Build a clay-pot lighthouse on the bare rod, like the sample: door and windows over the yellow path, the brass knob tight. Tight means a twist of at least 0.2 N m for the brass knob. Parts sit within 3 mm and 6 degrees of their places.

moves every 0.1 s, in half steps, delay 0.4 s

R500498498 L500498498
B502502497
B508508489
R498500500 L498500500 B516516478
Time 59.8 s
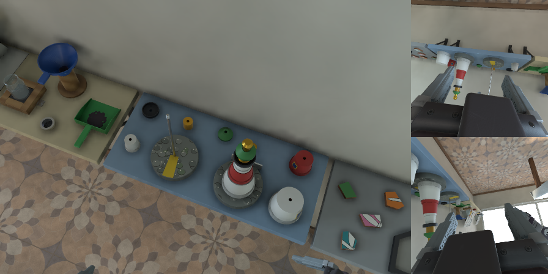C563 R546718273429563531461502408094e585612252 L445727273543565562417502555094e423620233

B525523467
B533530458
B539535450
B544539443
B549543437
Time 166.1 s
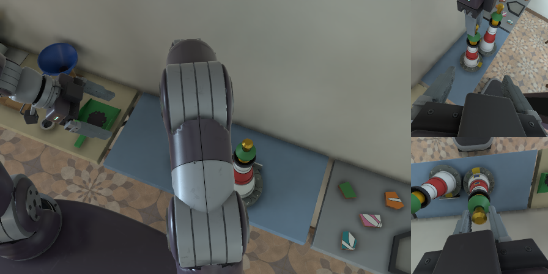C563 R491702368500600500403500522036e497600315 L445684358573569504505500400091e408581328

hold
hold
R502500498500508500500
R502500498500546500500
R502500498500588500500
R502500498500608500500
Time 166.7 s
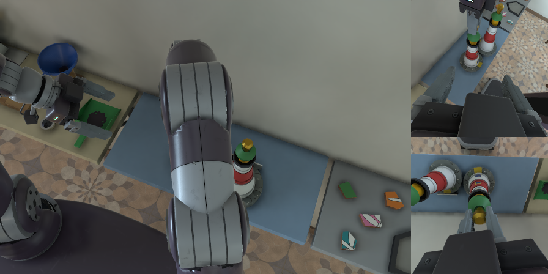C563 R491702368500600500401500517026e497600315 L445684358573569504505500400091e408581328

R502500498500612500500
R502500498500614500500
R502500498500614500500
R500500498500612500500
R500500498500612500500
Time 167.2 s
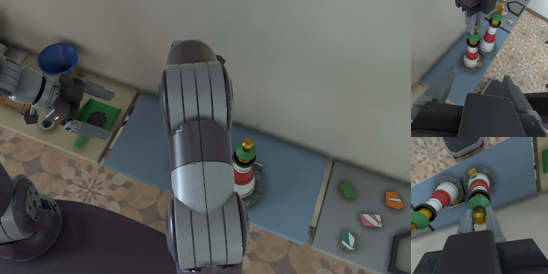C563 R491702368500600500424500564026e497600315 L445684358573569504505500400091e408581328

R500500498500614500500
R500500498500614500500
R500500500500612500500
R500500500500612500500
R502500500500614500500
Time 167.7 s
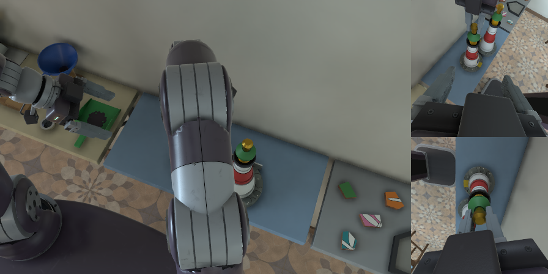C563 R491702368500600500517500599026e497600315 L445684358573569504505500400091e408581328

R502500500500612500500
R502500500500612500500
R502500500500614500500
R502500500500614500500
R502500500500614500500
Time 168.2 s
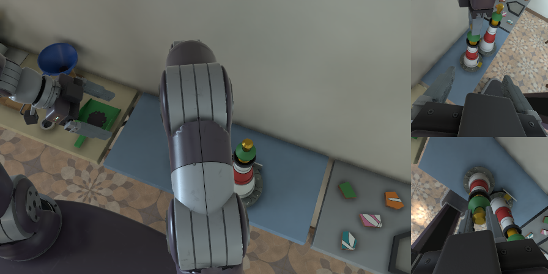C563 R491702368500600500593500536026e497600315 L445684358573569504505500400091e408581328

R502500500500614500500
R502500500500612500500e501496506 Le500500498
R502500500500612500500
R502500500500614500500
R502500498500614500500
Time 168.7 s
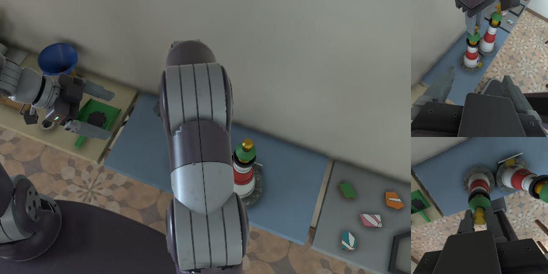C563 R491702368500600500578500438026e497600315 L445684358573569504505500400091e408581328

R502500498500612500500
R502500500500612500500
R502500498500612500500
R502500498500612500500
R502500498500606500500
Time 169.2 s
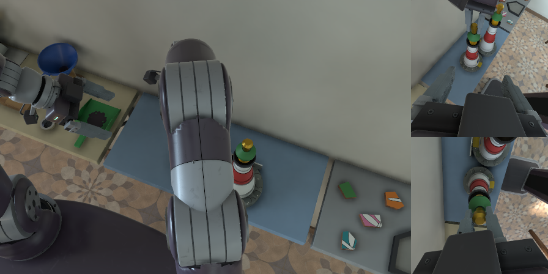C563 R491702368500600500487500401026e497600315 L445684358573569504505500400091e408581328

R502500498500568500500
R502500498500526500500
hold
hold
R502500498500498500510
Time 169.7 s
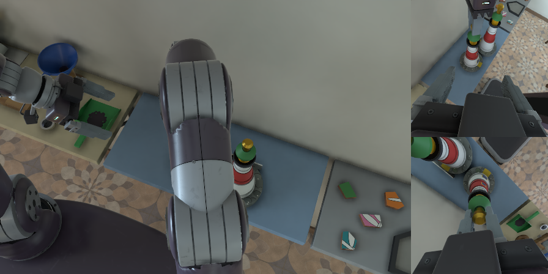C563 R491702368500600500409500459026e497600315 L445684358573569504505500400091e408581328

hold
hold
hold
R501498496500494500500
R501498496500454500500
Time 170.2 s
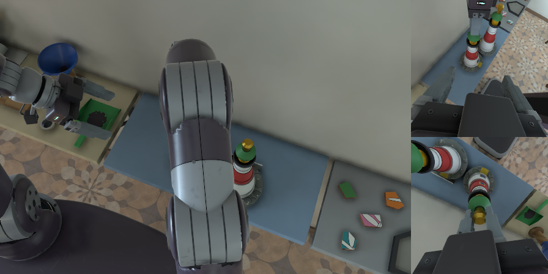C563 R491702368500600500405500469036e497600315 L445684358573569504505500400091e409581328

R502498498500412500500
R500498498500392502500
R502498498500388502500
R502498498500386500500
R502498498500386500500
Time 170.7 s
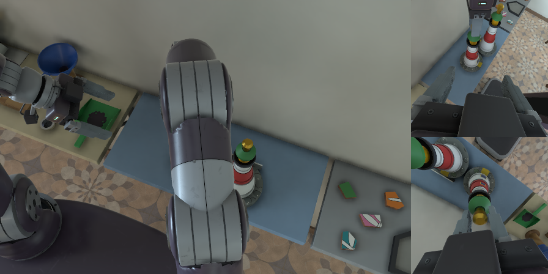C563 R491703368500600500410500457036e497600315 L445684358573569504505500400091e408581328

R501498496500388500500
R501498496500386502500
R500498498500388502500
R502498498500388500500
R502498498502386500500
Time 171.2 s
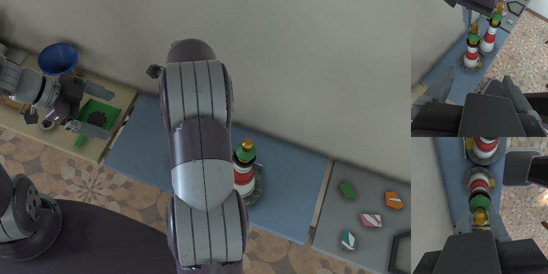C563 R491703368500600500489500401036e497600316 L445684358573569504505500400091e408581328

R502498498500386500500
R501498496500388500500
R501500496500386500500
R502500498500386502500
R502498498500386500500
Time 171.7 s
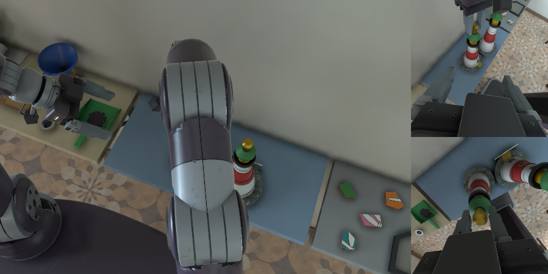C563 R491703368500600500580500440036e497600315 L445684358573569504505500400091e408581328

R502498498500388500500
R499498496500388500500
R500498498502388500500
R502498498502386500500
R502498498500388500500
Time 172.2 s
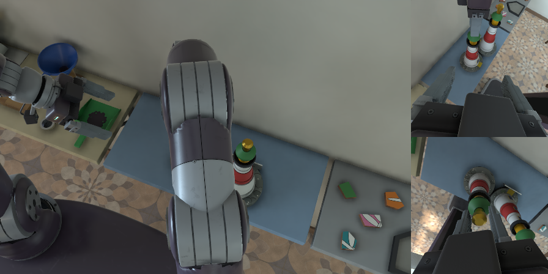C563 R491703368500600500593500538036e497600315 L445684358573569504505500400091e408581328

R502498498500386500500
R502498498500386502500
R501498496500388502500
R501498496502386500500
R502498498502386500500
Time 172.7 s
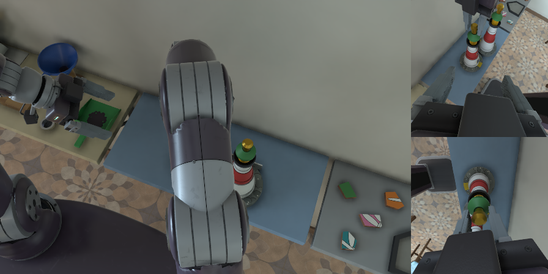C563 R491703368500600500515500599036e497600315 L445684358573569504505500400091e408581328

R502498498500388500500
R502498498500396500500
R500498498500432500500
hold
hold
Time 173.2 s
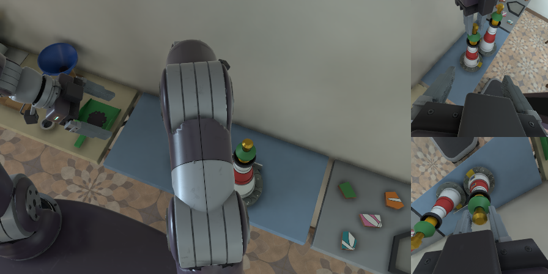C563 R491703368500600500422500563036e497600315 L445684358573569504505500400091e408581328

R501498496502500502477
hold
hold
R501498496500502500500
R501498496500508500500
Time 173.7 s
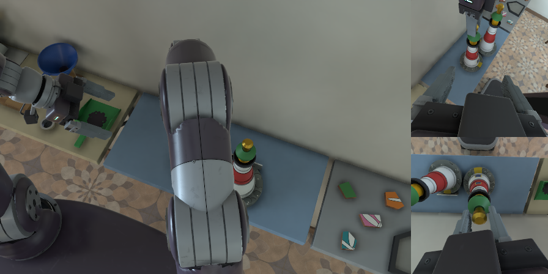C563 R491703368500600499402500517036e496600315 L445684358573569504505500400091e408581328

R501498496500546500500
R501498496500588500500
R501498496500608500500
R501498496500612500500
R499498496498614500500
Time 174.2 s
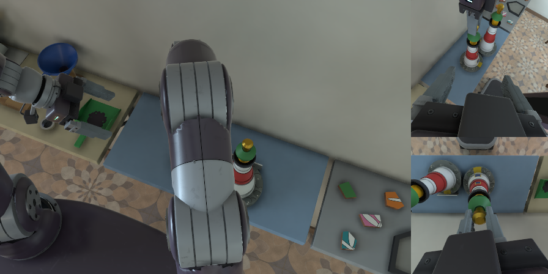C563 R491703368500600500403500523026e497600315 L445684358573569504505500400091e408581328

R500498498498614500500
R500498498500614500500
R500498498500612500500
R500498498500612500500
R500498498500614500500
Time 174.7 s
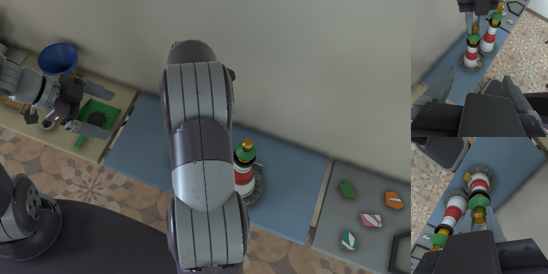C563 R491703368500600500466500594026e497600315 L445684358573569504505500400091e408581328

R500498500500614500500
R500498500500612500500
R500500500500612500500
R500500500500612500500
R500500500500614500500
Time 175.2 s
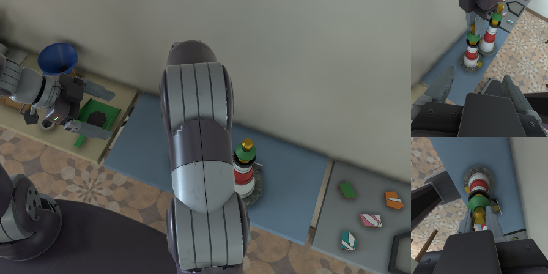C563 R491703368500600500564500577026e497600315 L445684358573569504505500400091e408581328

R502500500500612500500
R502500500500614500500
R502500500500612500500
R502500500500612500500
R502500500500612500500
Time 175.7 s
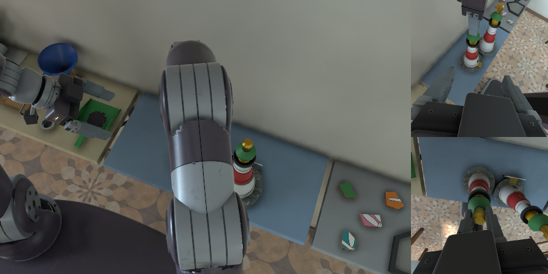C563 R491703368500600500599500485026e497601315 L445684358573569504505500400091e408581328

R502500500500614500500
R504500499500614500500
R504500499500614500500
R504500497500612500500
R504500497500614500500
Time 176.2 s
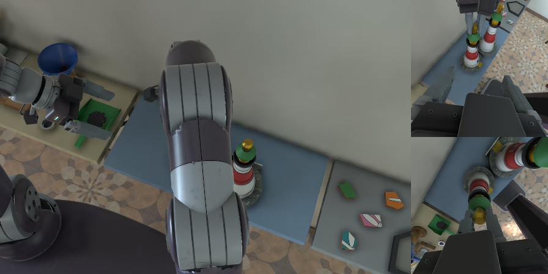C563 R491703368500600500538500408026e497601315 L445684358573569504505500400091e408581328

R504500497500612500500
R504500497500614500500
R504500497500604500500
R504500497500568500500
R504500497500526500500
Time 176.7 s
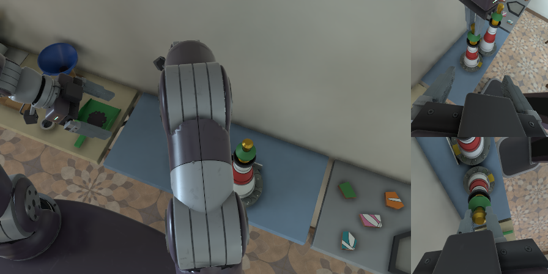C563 R491703368500600500439500421026e497601315 L445684358573569504505500400091e408581328

hold
hold
R501500496500498500510
hold
R502498498
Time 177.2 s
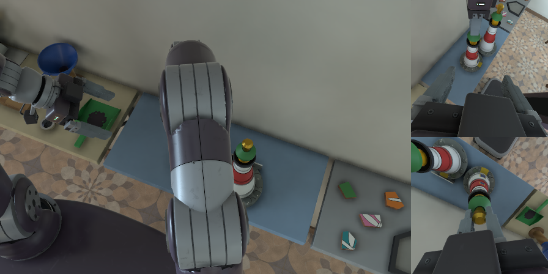C563 R491703368500600500405500470026e497601315 L445684358573569504505500400091e409581328

hold
R502498498500492500500
R501498496500454500500
R501498496500414502500
R502498498500392502500
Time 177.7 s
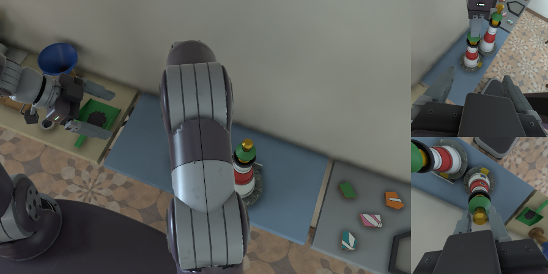C563 R491703368500600500405500469036e497601315 L445684358572569504505500400091e409581328

R502498498500386500500
R502498498500386500500
R500498498500386500500
R502500498500388502500
R501500496500386502500
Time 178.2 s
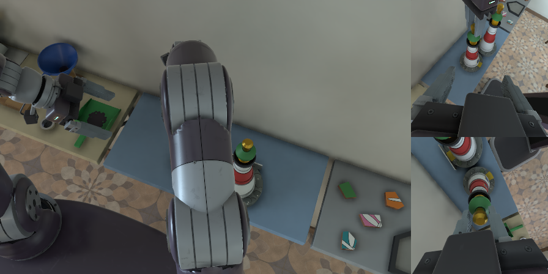C563 R491703368500600500441500419036e497601315 L445684358573569504505500400091e408581328

R502498498502386500500
R502498498502386500500
R501498496500386500500
R501498496500388500500
R500498498500386500500
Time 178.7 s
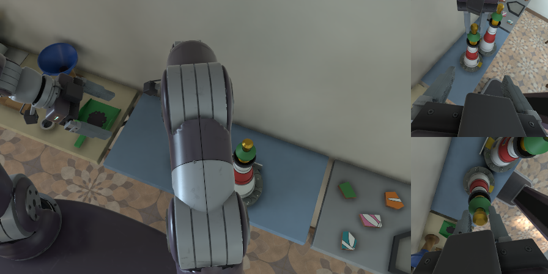C563 R491703368500600500539500408036e497601315 L445684358573569504505500400091e408581328

R500498498500388500500
R502498498500388500500
R501498496500386500500
R501498496500386500500
R502498498500386500500
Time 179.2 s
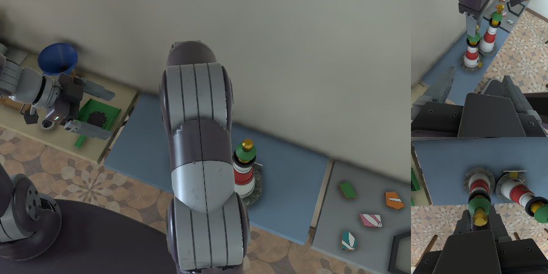C563 R491703368500600500599500487036e497601315 L445684358573569504505500400091e408581328

R502500498500386500500
R502500498500386500500
R502498498500388500500
R502498498502388502500
R501498496502388502500
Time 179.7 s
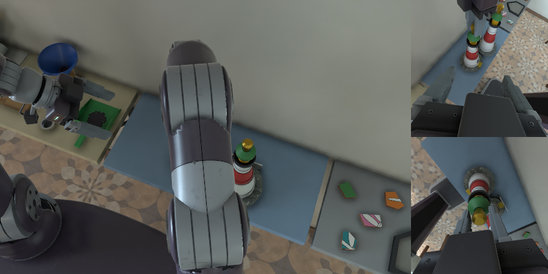C563 R491703368500600500561500579036e497601315 L445684358573569504505500400091e408581328

R501498496500386500500
R502498498500386500500
R500498498500386500500e499494506 Le500500498
R500498498502388500500
R502498498502396502500
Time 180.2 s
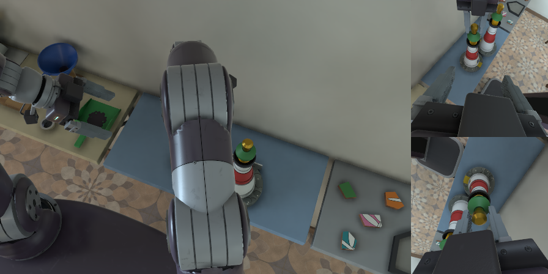C563 R491703368499600500464500593036e497601315 L445684358573569504505500400091e408581328

R501500496500432502500
hold
R502498498500496500500
R502498498500500500494
hold
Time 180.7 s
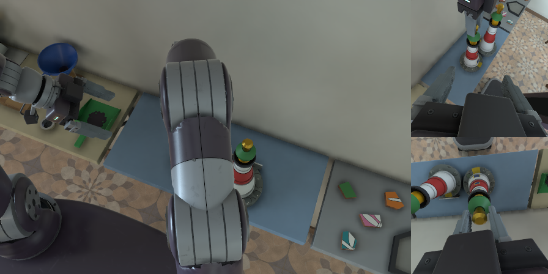C563 R491703368500600500403500522036e497600316 L445684358573569504505500400091e408581328

R502498498502502500494
hold
R502498498500500500494
hold
R502498498500508500500
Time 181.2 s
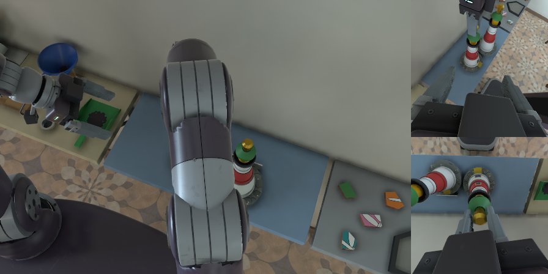C563 R491703368499600500402500517026e497600316 L445684358573569504505500400091e409581328

R502498498500546500500
R502498498500586500500
R502498498500608500500
R502498498500614500500
R502498498500612500500
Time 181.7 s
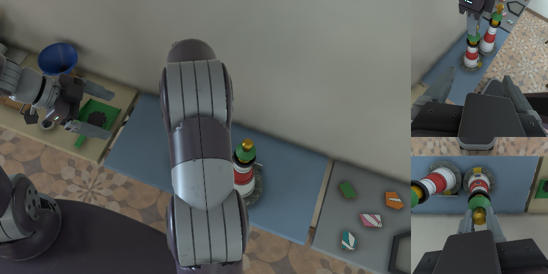C563 R491703368500600500403500524026e497600316 L445684358573569504505500400091e409581328

R500498498500614500500
R500498498500612500500
R500498498498612500500
R500498498498614500500
R500498498498612500500
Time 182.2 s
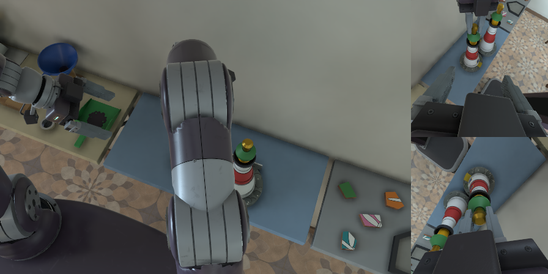C563 R491703368499600500466500594026e497600316 L445684358573569504505500400091e409581328

R500498498500612500500
R500498500500614500500
R500498500498614500500
R500498500500614500500
R502498500500614500500
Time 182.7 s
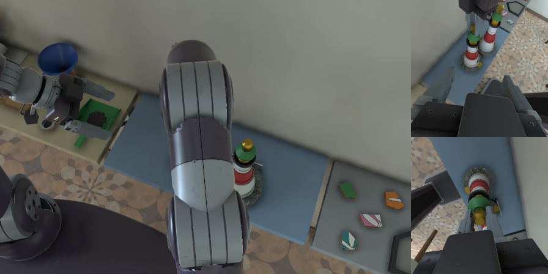C563 R491703368500600500563500578026e497600316 L445684358573569504505500400091e409581328

R502498500500612500500
R502498500500614500500
R502498498500614500500
R502498498500614500500
R502498500500612500500
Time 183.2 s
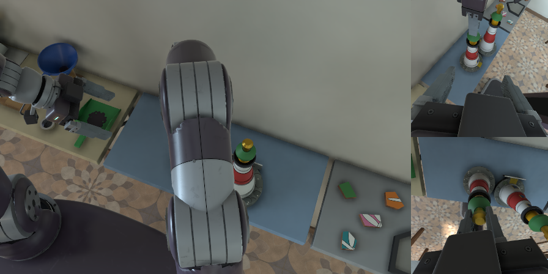C563 R491703368500600500599500485026e497600316 L445684358573569504505500400091e409581328

R502498500500614500500
R502498498500612500500
R502498498500612500500
R504498497500614500500
R504498497500614500500
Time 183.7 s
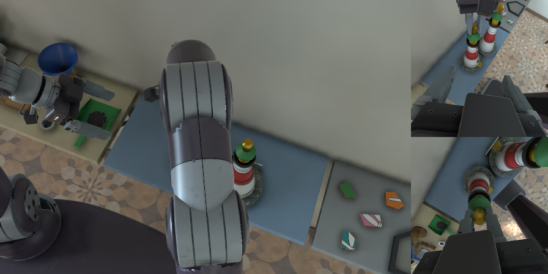C563 R491703368500600500538500407026e497601316 L445684358573569504505500400091e409581328

R504498497500612500500
R502498498500614500500
R502498498500608500500
R502498500500570500500
R502498500500528500500
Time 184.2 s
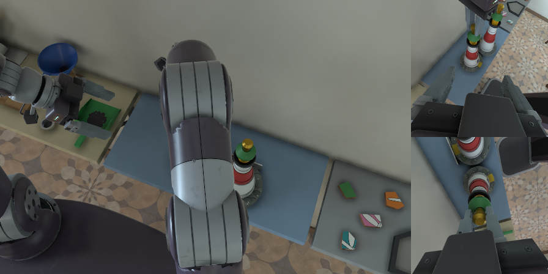C563 R491703368499600500440500420026e497600315 L445684358573569504505500400091e409581328

R502498498
hold
R501498496500502500523
hold
R501498496500500500500
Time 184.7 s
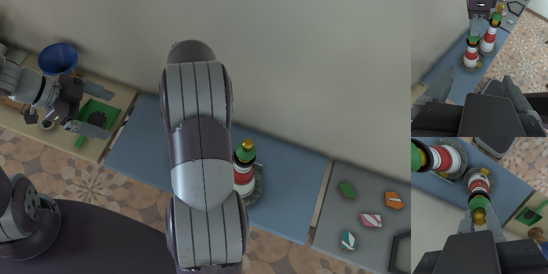C563 R491703368500600500405500469026e497601316 L445684358573569504505500400091e409581328

hold
hold
hold
hold
hold
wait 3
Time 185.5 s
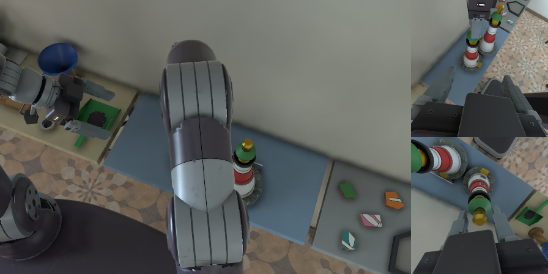C563 R491703368500600500405500469049e497600315 L445684358573569504505500400091e409581328

hold
R501486496
R501464496
R502440489
R503422475
R505424452
R507440429
R506460426
R506472438
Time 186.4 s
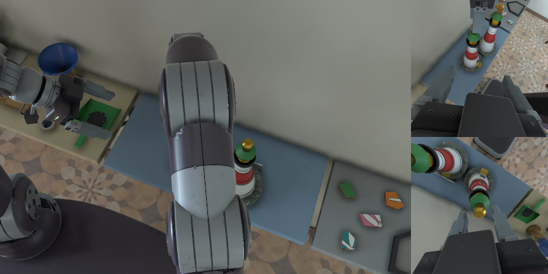C563 R491695367500600500405500469049e497596312 L445684358573569504505500400091e409581328

R504484458
hold
R501498494
hold
hold
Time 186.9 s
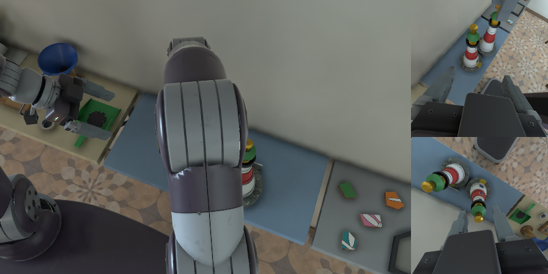C563 R493682351500600501405500469049e498584297 L445684358573569504505500400091e408581328

hold
hold
hold
hold
hold
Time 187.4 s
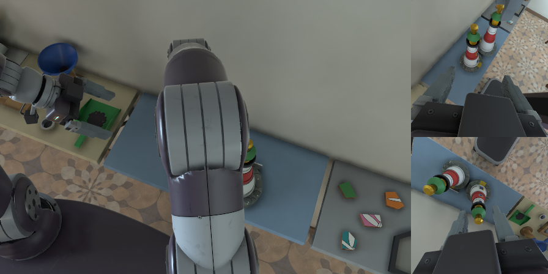C563 R493682350500600500405500469049e499583295 L445684358573569504505500400091e409581328

hold
hold
hold
hold
hold
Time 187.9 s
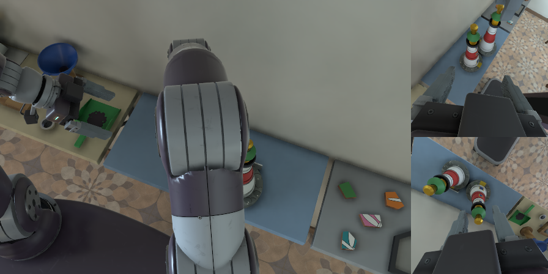C563 R493682350500600500405500469049e499583295 L445684358573569504505500400091e409581328

done
